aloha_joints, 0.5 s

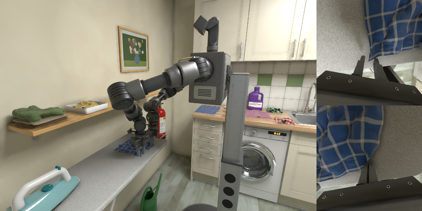R joints 64 -14 -108 63 -65 -19 -14, 421 93 894, 3 6 -100, 2 -100 -6, 2. L joints 71 43 -117 110 -49 -27 -49, 400 272 916, 7 -9 -99, -31 -95 6, 26. Torso joints 947. Base. Camera -136 1072 1451, 44 -87 -23, -89 -45 -1
[1.241, 0.749, -2.039, 1.915, -0.847, -0.467, -0.859, 0.23, 1.111, -0.244, -1.876, 1.104, -1.135, -0.329, -0.253, 0.02, 0.947, 0.000, 0.000, 0.000]

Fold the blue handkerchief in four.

[1.284, 0.781, -2.020, 1.995, -0.902, -0.475, -0.763, 0.23, 1.110, -0.218, -1.866, 1.134, -1.115, -0.327, -0.261, 0.00, 0.947, 0.000, 0.000, 0.000]
